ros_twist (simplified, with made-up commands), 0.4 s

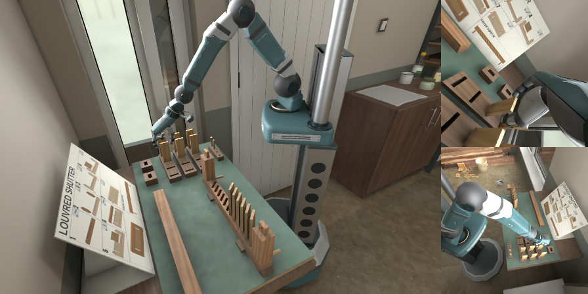R 569 216 136, 10 -14 -98, 81 58 0, 29, tips 15 16 125, 15 77 125, 7 44 74. Base. Camera 146 1014 649, 18 -83 -53, -98 -18 -5

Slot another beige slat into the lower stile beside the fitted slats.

twist: {linear: {x: 0.000, y: 0.000, z: 0.000}, angular: {x: 0.00, y: 0.00, z: 0.00}}
gripper: {position: 0.021}
thumb: {thumb_x: 0.000, thumb_y: 0.013, thumb_z: -0.001}
index: {index_x: 0.000, index_y: -0.015, index_z: -0.001}
middle: {middle_x: 0.000, middle_y: 0.000, middle_z: 0.000}
cmd_vel: {linear: {x: 0.000, y: 0.000}, angular: {z: 0.000}}
